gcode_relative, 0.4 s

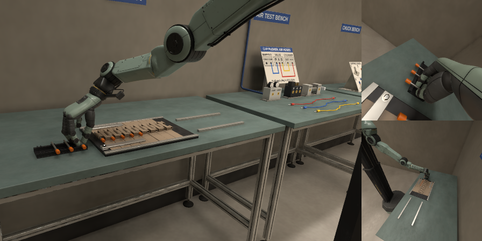R 735 132 28, 1 3 -100, 28 96 3, 2, tips 20 45 148, 31 66 150, 8 66 149, -13 49 75. Camera -80 638 403, 57 -76 -30, -79 -62 7

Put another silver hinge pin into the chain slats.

G91 G1 X-0.2 Y-0.1 Z14.7 A0.0 B0.0 C0.0 S0.0
M100 (ring) 0.0 0.5 -3.0
